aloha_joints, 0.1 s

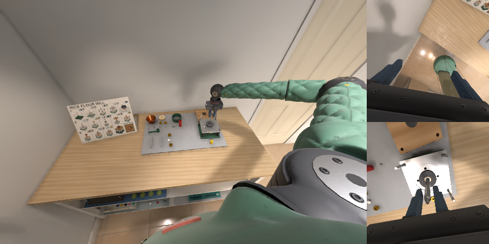R joints 79 76 -98 108 -99 72 -125, 655 -533 194, 0 0 -100, -38 -92 0, 24. L joints -2 113 14 112 115 -92 25, 588 555 633, 0 0 -100, 0 -100 0, 110. Torso joints 909. Base. Head -26 45. Camera 134 -36 810, 63 -31 -71, -44 -90 0
[-0.034, 1.965, 0.243, 1.950, 2.010, -1.600, 0.442, 1.00, 1.378, 1.334, -1.719, 1.880, -1.727, 1.261, -2.174, 0.22, 0.909, 0.000, 0.000, 0.000, -0.457, 0.779]

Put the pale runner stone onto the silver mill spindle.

[-0.034, 1.965, 0.243, 1.950, 2.010, -1.600, 0.442, 1.00, 1.389, 1.340, -1.706, 1.889, -1.717, 1.283, -2.175, 0.22, 0.909, 0.000, 0.000, 0.000, -0.456, 0.779]
